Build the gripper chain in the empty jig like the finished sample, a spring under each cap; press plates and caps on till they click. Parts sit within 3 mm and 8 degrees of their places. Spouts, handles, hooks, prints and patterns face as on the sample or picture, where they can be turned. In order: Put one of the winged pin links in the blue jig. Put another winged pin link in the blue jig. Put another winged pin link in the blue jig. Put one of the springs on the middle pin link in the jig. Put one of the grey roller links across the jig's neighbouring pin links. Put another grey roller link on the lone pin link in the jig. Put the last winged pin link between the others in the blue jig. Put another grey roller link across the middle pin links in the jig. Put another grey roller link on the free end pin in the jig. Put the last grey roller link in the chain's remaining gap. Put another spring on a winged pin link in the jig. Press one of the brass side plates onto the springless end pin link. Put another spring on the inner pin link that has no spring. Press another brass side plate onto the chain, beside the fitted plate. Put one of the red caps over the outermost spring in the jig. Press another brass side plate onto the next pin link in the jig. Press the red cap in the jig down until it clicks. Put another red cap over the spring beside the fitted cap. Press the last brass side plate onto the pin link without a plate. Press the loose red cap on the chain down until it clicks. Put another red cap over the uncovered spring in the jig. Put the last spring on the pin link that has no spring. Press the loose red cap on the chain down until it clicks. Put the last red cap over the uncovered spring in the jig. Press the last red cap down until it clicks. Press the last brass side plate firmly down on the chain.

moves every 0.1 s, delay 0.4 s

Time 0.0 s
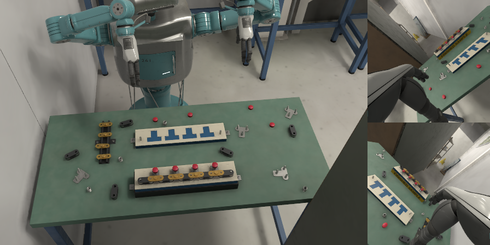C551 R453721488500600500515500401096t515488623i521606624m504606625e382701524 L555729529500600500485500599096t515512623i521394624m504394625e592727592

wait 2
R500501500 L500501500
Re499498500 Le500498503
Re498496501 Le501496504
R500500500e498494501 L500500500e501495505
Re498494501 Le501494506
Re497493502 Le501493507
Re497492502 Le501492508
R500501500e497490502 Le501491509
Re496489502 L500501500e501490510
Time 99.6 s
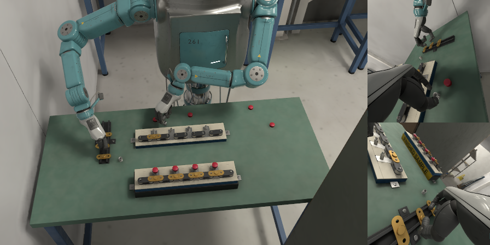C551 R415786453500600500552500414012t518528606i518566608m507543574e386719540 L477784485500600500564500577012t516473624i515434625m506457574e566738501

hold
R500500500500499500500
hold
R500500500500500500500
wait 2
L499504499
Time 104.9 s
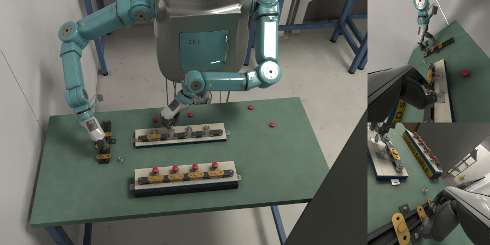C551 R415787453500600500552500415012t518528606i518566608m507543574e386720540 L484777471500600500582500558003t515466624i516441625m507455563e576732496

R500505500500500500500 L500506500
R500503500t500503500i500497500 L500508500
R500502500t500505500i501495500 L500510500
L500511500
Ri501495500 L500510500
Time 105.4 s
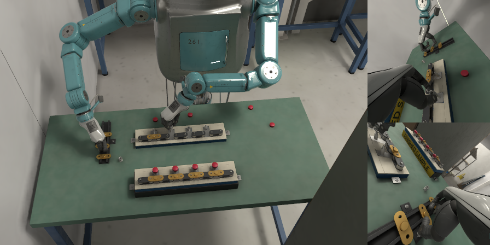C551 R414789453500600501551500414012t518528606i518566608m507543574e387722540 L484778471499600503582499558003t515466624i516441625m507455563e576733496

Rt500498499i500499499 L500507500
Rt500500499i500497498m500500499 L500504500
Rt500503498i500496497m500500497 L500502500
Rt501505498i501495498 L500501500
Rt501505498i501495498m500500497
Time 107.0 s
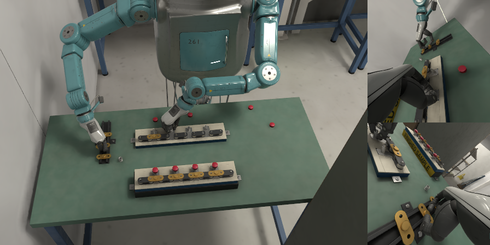C551 R414790453500600500551500414003t518533606i519559607m507544566e387722540 L484784471499600503582499558003t515467624i516441625m507455563e575735498

Lt500503500i499498500
Lt500501500i499497500m500502503
Lm500503505
Lt501500500i500498500m500501507
Lm500500504
Lt500501500m500500503
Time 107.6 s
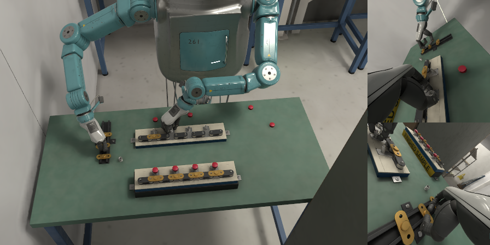C551 R414790453500600500551500414003t518533606i519559607m507544567e387722540 L484784471499600503582499558008t515470624i515438625m507455563e575735498

Lm500500502
Lm500500502
L500499500m500500502
L500496500m500500502e501495497
L500492500m500500502
L500485500
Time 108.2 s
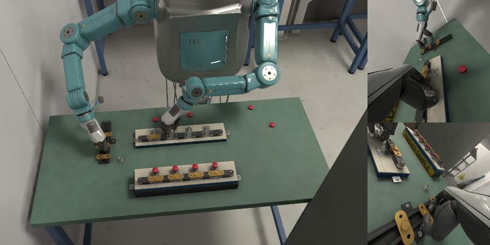C551 R414790453500600500551500414003t518533606i519559607m507544567e387722540 L484784471499600503582499558009t515471624i515435626m507458570e575735498

L500479500m500499501
L500474499m499499501
L500475500
L500484500
hold
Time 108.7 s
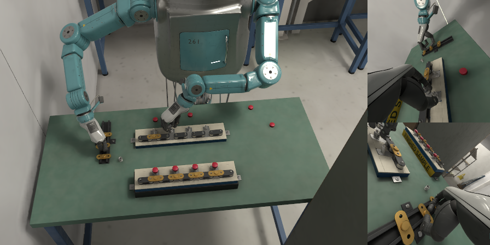C551 R414790453500600500551500414003t518533606i519559607m507544567e387722540 L484780471499600503582499558009t515471624i515435626m507458573e576733497

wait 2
Lt500502501i499497501
Lt500512502i499485502
Lt500527502i499474501
Lt500534499i499466498
Lt501527498i501475497
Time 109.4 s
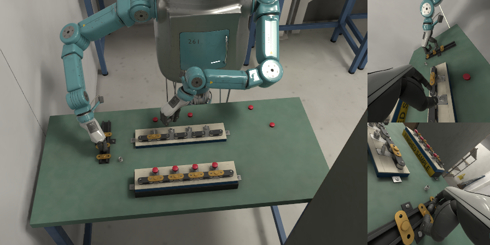C551 R414790453500600500551500414003t518533606i519559607m507544567e387722540 L484772471499600503582499558010t515471624i515435626m506457574e576730495

Lt500518496i501484496
Lt500509498i501494498
hold
hold
hold
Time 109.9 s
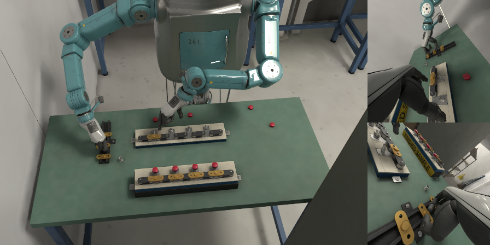C551 R414790453500600500551500414003t518533606i519559607m507544567e387722540 L484772471499600503582499558063t515506625i515399625m506457574e576730495

R500498500 L505503506500504500500t500491501i500506500
R502494500 L510507513500508500500t500489501i500511500
R509488501 L517512521499512500500t500487501i500512500
R520483502 L522515527499516500500t500490498i500511492
R534479504500499500500t500503499i500495498 L525517531499518500500t500489491i500513483
R545477505500498500500e502504497 L525519531499518500500t501487483i501511483
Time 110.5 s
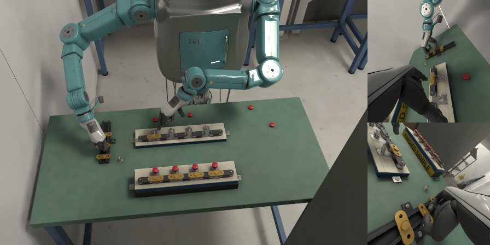C551 R414790453500600500551500414003t518533606i519559608m507544567e387722540 L484772472499600503583499556068t515510624i515398625m506457574e577730495

R550481506e506513495 L524520531500518500500t501490485i502510490
R551488506500499500500t500505498i501494497m500500498 L523520529500518500500t501490489i502510497
R551493506500498500500 L520519524500515500500t501489496i501505500
R551496506500498499500t500506497i501493496m500500497 L515515517500510500500t501490499i500505500e514499504
R551499506500498499500 L508510509500505500500t500497500i500503500
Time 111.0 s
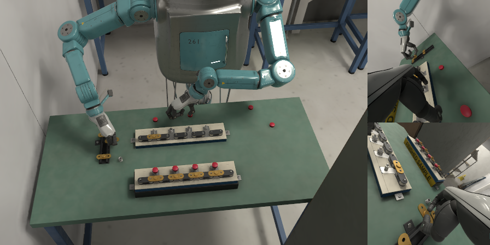C551 R427781455500600500553500415003t518533607i518558608m507544567e386720540 L495780485500600501595500532036t516490617i515421611m506457574e591733499

R551500506 L502505503
R552500506500498500500m500501499 L500503500t500501500
R551500507 Lt500497500i500501500
R547501506 Lt500500499i500502499
R541503505500499499500 Lt500498499i501504499m500500499
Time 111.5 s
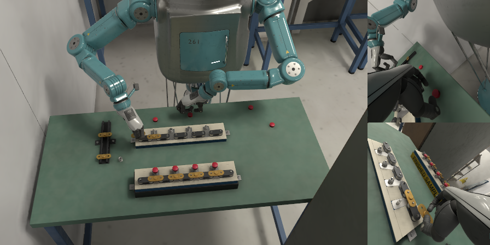C551 R454778458500600500555500416003t517533607i518558608m507544564e394733534 L504788496500600500600500510017t517476607i517430608m506457574e600734502

R531506504 Lt500500499i500501500m500500501
R521508503500499500500 Lt500497499i500502499m501500500
R511507501500499500500 Lt500499500i499498500m500500501
R503505500
hold
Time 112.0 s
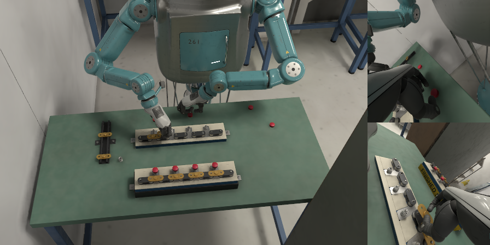C551 R479778462500600500557500417003t517533607i518558608m507545563e410747526 L504789496500600500600500510016t517476606i517433607m506457574e600734502

hold
R500500500
hold
hold
R500500500502506502500 L499504501
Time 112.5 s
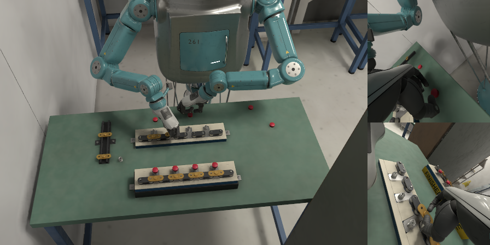C551 R484781462500600500558500418003t517533607i518558608m507545563e414750525 L504789496500600500600500510014t517474606i517432607m506457574e600734502

R500500500504512503500 L499507501
R500500499505515504500 L500509500
R499501499504514504500 L500509499
R500502500503509502500 L500508500
R500502500 L500505501t500498500i500502500
R500502500 Lt501492500i501508500
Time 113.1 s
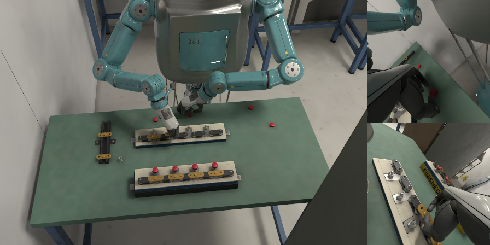C551 R484781463498600504548505413003t517533607i518558608m507545563e417752524 L504791496500600500600500510014t517474606i517432607m506457574e599735502

R500503500 L500501500t500497500i500501500
R500505500 Lt500498499i500502499m500500498
R500506500 Lt500504500i500501500m500499500
R500508500 Lt500501500i500504500m500500499
R500509501 Lt501498500i501505499m500500497
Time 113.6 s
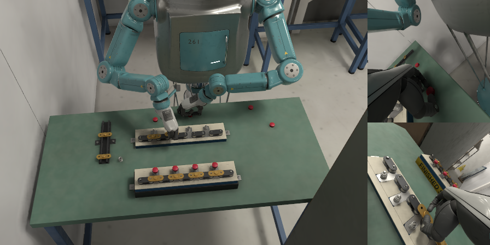C551 R484782462496600508538509408003t517533607i518558608m507545563e421754523 L504793496500600500600500510009t517470606i518436608m506457574e599736503

R500512501 Lt500496500i500504500m500500501
R499516501 Lt500498500i500500501
R499517501501500501500i501494499m500500499 Li500501500m500500502
R500518500 Lt501498499i501503498m500499498
R500517500 Lm500500497
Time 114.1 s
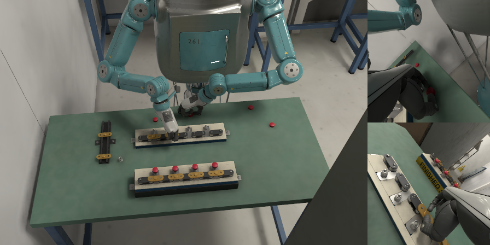C551 R484784462496600507539508408004t517533606i518558607m507545563e421754524 L504793497500600500600500510008t518470606i518438607m506457572e599736503

R500516500 Lt500497499i500505498m500500497
R499510500 Lm500500497
R499503500
R500499500 Lm500500498
R500497500
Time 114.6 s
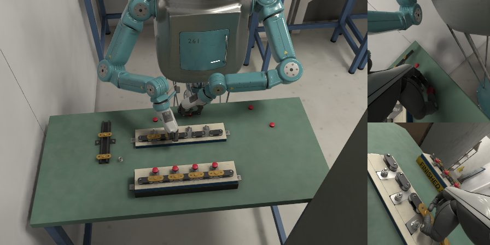C551 R484785462496600506539507408004t517533605i519559606m507545562e420754524 L504793497500600500600500510007t518469606i518438607m506457571e599736503

hold
R500498500
hold
hold
hold
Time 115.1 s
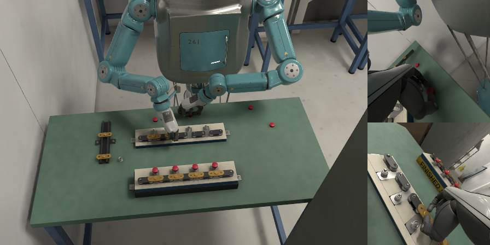C551 R484784462495600508539509408004t517533607i518558608m507545562e421754523 L504793496500600500600500510007t518469606i518438608m506457568e599736503

R500500500t501504498i501497498 L500498500
R500501500t500500499i500499500 L501495499
Rt500499500i500501500 L505489492500498500500
Rt500498500i500502500 L511483484500495500500t500497498i501505498m500499499
Rt500497501i500503500 L518477474500492500500
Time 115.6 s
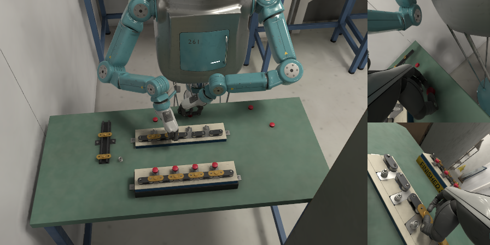C551 R484784462495600508539509408003t517533607i518557608m507545562e421754523 L504793496500600500600500510007t518469606i518438608m506457568e599736503

Rt500499500i500501500m500500501 L523475468500490500500t500495498i501506498m500500497
R500498500t500495501i499506500m500499505 L526477464500488500500
R498495500t500497500i499506500m500499506 L525483465500488500500t500495497m500500497
R491491497t500498499m500500506 L521493471500490499500
R481490494499498500500m500500506 L515500479500493499500
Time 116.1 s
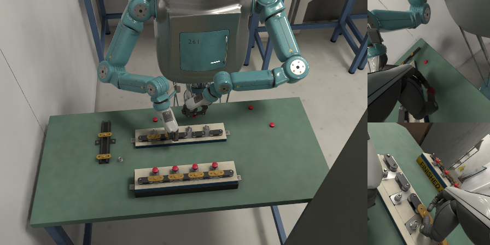C551 R484784462495600508539509408007t517531607i519560608m507545562e421754524 L509785489500600500598500518007t517469607i518439608m506456567e603732502

R468492490499497499500i500501499m500500505 L507503489t501495497i501506497m500499499
R458496487499496499500m500499504 L502504496
R452498485499495499500 L500503500
R451499484498495499500
R451500485498495499500
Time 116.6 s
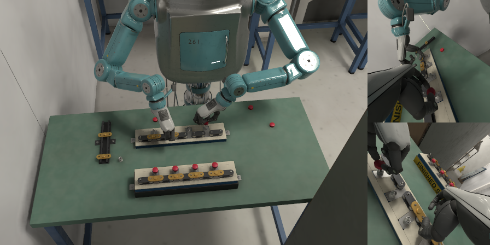C551 R479780461495600507540508409012t517528607i518566608m507544571e418752523 L520780474500600500594499534006t517469607i518439608m506456564e611726503

R451500485499496499500m500500501
R451500485499496499500
R452501484498495499500
R452502484498495499500
R452505485499496499500
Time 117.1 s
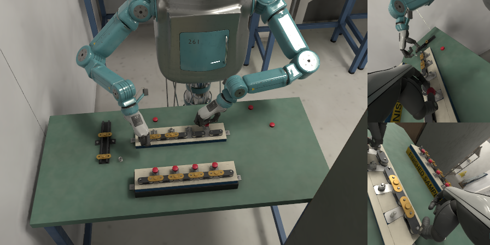C551 R454779453497600504548505412012t517528606i518566607m507543574e401740528 L520781474500600500594499534007t517469607i518439608m506455563e611726503

R455509486499496499500
R461512488499496499500
R471514491499497499500
R481513494499498500500
R490510497
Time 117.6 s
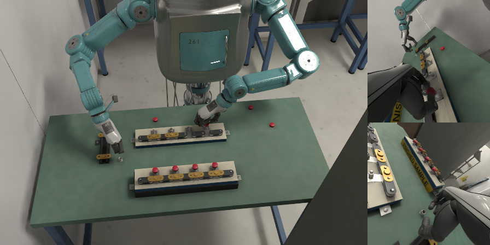C551 R429781444499600502555502416012t517528606i518566607m507543574e393729531 L520781474501600500594499534007t517469607i518439608m506455563e611726503

R496506499
R500503500
hold
hold
hold
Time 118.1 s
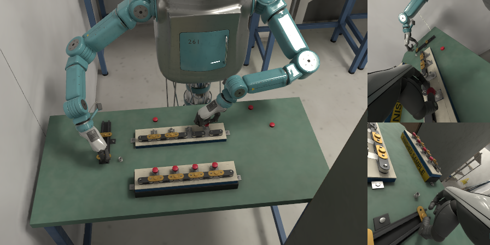C551 R418787441500600500558500419012t517528606i518566607m507543574e394730529 L520781474501600500594499534007t517469607i518439608m506455563e611726503

hold
R499503500 L500501500501499503500
R499505500 L499502499502499504500
R500506500 L500503499502500503500
R500506500 L500503500
R500505500 L500503501
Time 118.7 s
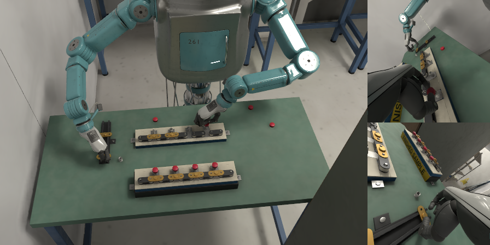C551 R418787441500600500558500419012t517528606i518566607m507543574e394730529 L520781474500600500594500534007t517469607i518439608m506455563e611726503

R500504500t500503500i500498500 L500503501
Rt500505500i500496500 L500504500
Ri500496500 L500505500
Ri500495500
Ri500500501 L500502500
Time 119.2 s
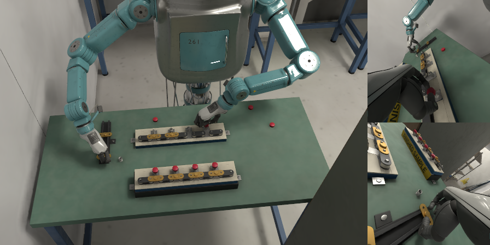C551 R418790441500600500558500419012t517528606i518566607m507543574e395732529 L520782474496600502594503535007t517469607i518439608m506455563e612727504

Rt500498499i500499499
Rt501501498i501497498m500500497
Rt501504498i501494497
Rt501502499i501497499m500500497
Rt500499501i500501501m499500502
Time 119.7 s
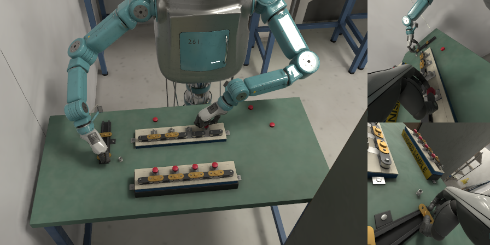C551 R418790441500600500558500419006t517532607i518562608m507543574e395732529 L520783474496600502594503535007t518469607i518439608m506455563e612728504

Rt500500501i500500501m499500502 Lt500498499i501503499
Rt500501500m500500499 Lt499500500i500501500
Rt500502500i500498500m500500497 Lt500501500i500499500
Lt500502500i499498500
Rt500502500m500500497 Lt500503501i499497500
Ri500498499 Lt500504501i499496500
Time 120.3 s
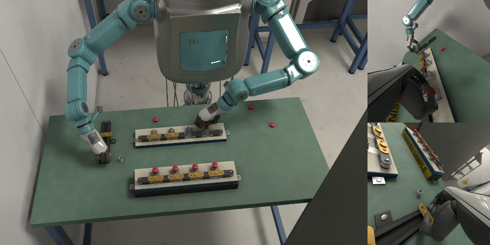C551 R418790441500600500558500419004t518532606i519560607m506543573e395732529 L520783474496600502594503535007t517469607i518439608m506455563e612728504

Rm500500498 Lt500503500
Rm500501498 Lt500501500i500497500m500501503
R500499500t500502499 Lt500500499m500501507
R500497500 Li500500499m500502508
R504492501 L500499500m500500506
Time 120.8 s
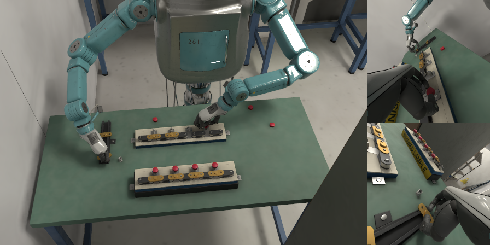C551 R418790441500600500558500419003t518534606i518559607m506543569e395732529 L520784474496600502594502535011t517472607i518436608m506455563e612728504

R513485503 L500497500m500500504
R525480507 L500495500m500500503
R537478510 L500493500m500500502
R545480512t500502499e501502503 L500494500t500495500i500504500
R547484513t500503499i500497499m500500499
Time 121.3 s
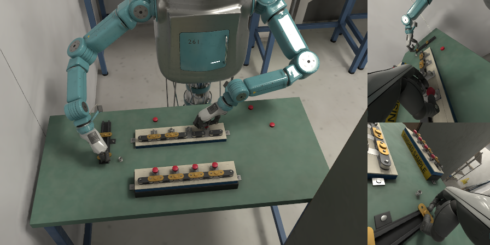C551 R418789441500600500558500419003t518534606i518559607m506544567e394731529 L520783474496600502594502535013t517473606i517434607m506457571e612728504

R548490513500500499500m500500498 L500500499499500499500i500504500
R548495512t501504498i501496498m500500497 L500501499499500498500i500505500
R548497512t501505498i501495498 L499501499499500498500t500499500
R547499512m500501498 L499501500499500498500t500498500i500505500
R547500513 L500502500t500497500i500505500
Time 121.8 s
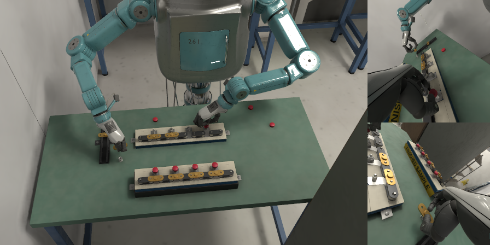C551 R437779446499600500558500418003t518534606i518559607m506544567e394730531 L520781474496600502594503535008t517470606i518436607m506457574e612727504

R548500513t500506497i501494497 L500505500t500497500i500505500
R548499513 L500509500t501497500i501505500
R548499512 L500513500499500500500t500497500i500501500e499503501
R547500512 L502515501
R547501512 L503515501t500498502i499498501
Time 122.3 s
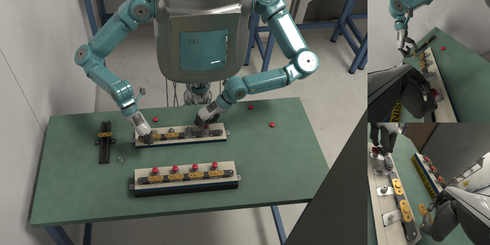C551 R461777453500600500558500418003t518534606i518559608m506545563e401739527 L520781474500600501594500535002t517466606i518442608m506457574e611727503

R545500511 L502509501t500508503i498490501
R542500511 L502499501t500510503i498486501
R534500508 L507493501501499499500t500511504i498488502
R524502507 L515490502500497500500t500513504i499493500
R514504505 L527491503500494500500t500505500i500499500
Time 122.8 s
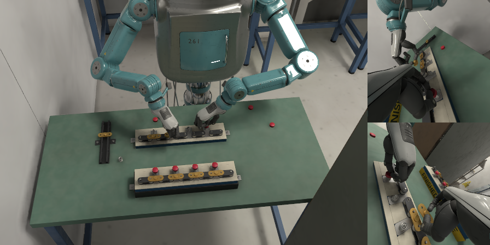C551 R486777460500600500558500419003t517534606i518559608m506545563e417750521 L519783473499600499594502535000t517463604i519445606m506457574e611727503

R506507502 L541495505500491500500t500501499i500501500
R502508500 L550498506500489500500
R500506500 L553499507500489500500
R499503500 L552499506500489500500
R499502500 L552500506501489500500
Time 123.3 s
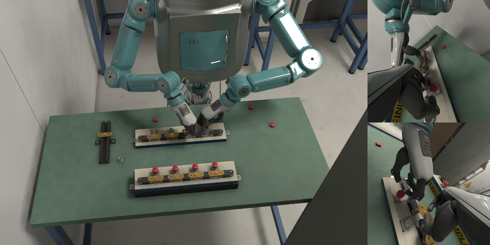C551 R502778464500600500558500419003t517534606i518559608m506545563e429756519 L525780474500600500592500539017t517476608i517431608m506457574e616725506

L552500506501489500500
L552501506500489500500
L552503507500489500500
L552505507500489500500
L549510506500489500500
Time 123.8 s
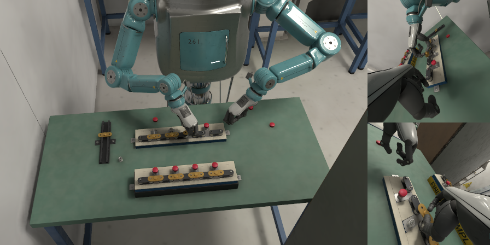C551 R502781464500600500558500419003t517534606i518559608m506545563e429756520 L552779478500600500583500556015t517474607i517432608m506457574e636720524

L545516505500490499500
L538519504501492499500
L527517503500494500500
L516513502
L507508501
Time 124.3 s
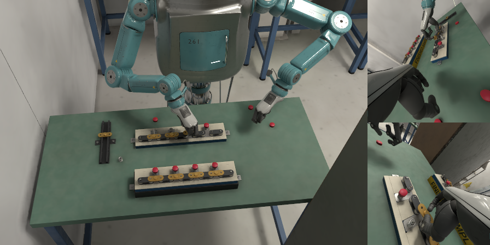C551 R502781464500600500558500419003t517534606i518559608m506545563e429756520 L579781481499600499570501571015t517474607i517432608m506457574e647710544

hold
hold
hold
L500501500
hold
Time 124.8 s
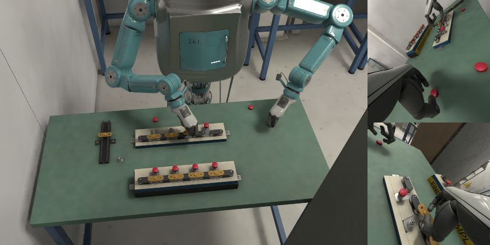C551 R502781464500600500558500419003t517534606i518559608m506545563e429756520 L591789483499600499563501577015t517474607i517432608m506457574e649707550

hold
hold
R500500500502506501500 L499503499501500499500
R500501500503513502500 L499506498
R500501499503516502500 L500508498
R500501500503515502500 L500508500e499501495
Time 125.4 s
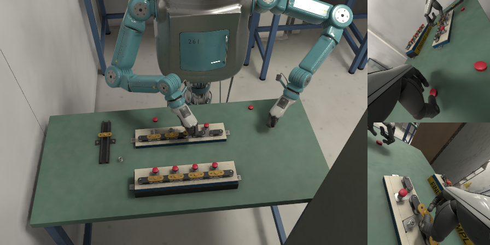C551 R502781464500600500558500419003t517534606i518559608m506545563e429756520 L591789483499600500564501577015t517474607i517432608m506457574e649708549

R499502500502509502500 L500507500
R499503500501503501500 L500504499t500497500i500503500
R500503500 L500502500t500495500i500505500
R501503500 Li501505500
R500504500 Li501505500
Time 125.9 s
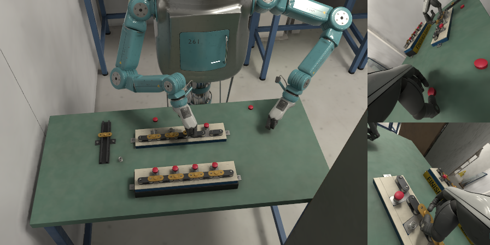C551 R502781464498600505541505409003t517534606i518559608m506545563e435759520 L591792482500600501564499577015t517474607i517432608m506457574e648709548

R500505500 Li501505500
R500508500 Lt500503499i500501499
R500509500 Lt500500498i500502498m500500499
R500512500 Lt500498498i500502498m500500497
R500515500 L500501499i500503499
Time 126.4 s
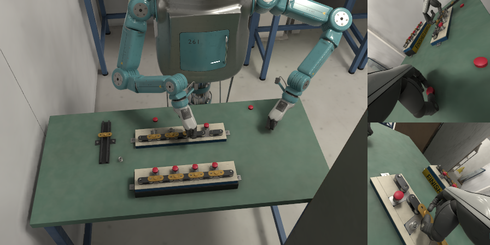C551 R502783464498600506538506408003t517534606i518559608m506545563e436759520 L591793482500600500564499577008t517470607i518437608m506457574e648709547

R500517500 Lm500500497
R500518500 Lt501498500i501504499m500500497
Lm500500497
R500515500
R500509500
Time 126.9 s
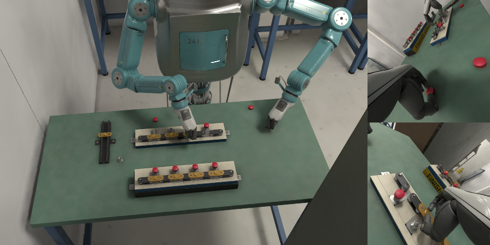C551 R502784464498600504539505408004t517534605i518559606m506545563e435759521 L591793483500600500564500577007t517470606i518439607m506457571e648709547

R500503500
R500499499
R500497499
R500497500
hold
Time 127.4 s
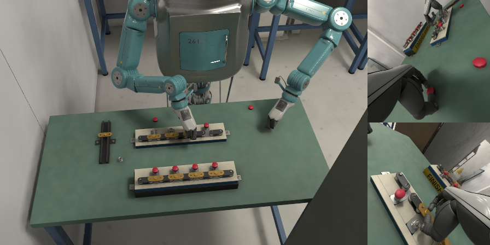C551 R502785464499600504539505408004t517534604i518560606m506545563e435759522 L591793483500600500564500577007t518470607i518439608m506457568e648709547

hold
hold
R500500499t500503499i500497499 L501498500
Rt500500499i500499500 L499495500t499498498m500499499
R500500500t500499500i500501500 L491488499
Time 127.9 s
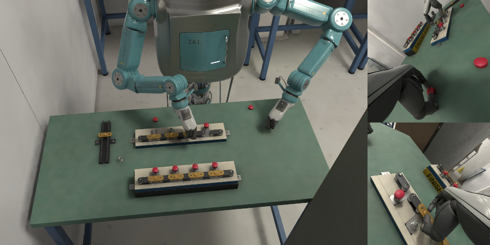C551 R502784464497600506539506408003t517534606i518558608m506545563e436759521 L591793482500600500564499577007t518470607i518439608m506457568e648709547

Rt500498501i500502500 L481483497t499497498i501505498
Rt500497501i500503500 L466478496i500506497m500500498
Rt500498500i499503500m500499503 L456475495
R500498500t500496499i499506500m500499506 L450476495t500496498i501507497m500500497
R498495500 L450480495
